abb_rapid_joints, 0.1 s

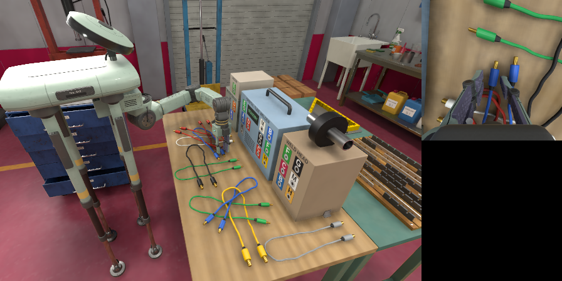R joints -19 93 75 118 81 96 170, 542 -294 846, 0 -10 -99, -100 1 0, 34. Torso joints 563. Base. Camera 18 -1070 1549, 42 71 -57, 86 -50 0
MoveAbsJ [-18.6,93.4,74.9,118.2,80.6,95.8,169.5], vmax, fine, tool0;
g_MoveTo 34.4;
Set_torso [563.1];
Set_base [0.0,0.0,0.0];

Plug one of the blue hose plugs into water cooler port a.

g_MoveTo 0.0;
Set_base [-0.2,-0.1,0.0];
